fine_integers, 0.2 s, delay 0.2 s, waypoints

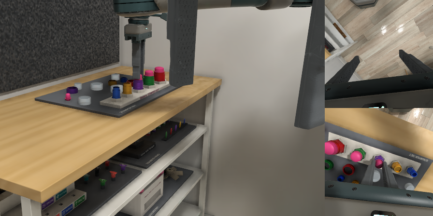R 272 -673 79, 0 0 -100, 81 58 0, 23. L 716 115 266, 0 0 -100, 0 100 0, 128. Base. Camera 951 310 341, -60 -74 -30, -79 62 3
27248,-67323,7945,14356,27907,-6,2274,71614,11477,26612,15,-31397,-18,12800,0,0,0

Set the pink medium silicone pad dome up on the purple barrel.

27243,-67308,7981,14337,27903,-30,3774,71622,11537,26589,15,-31407,-3,12800,0,20,12
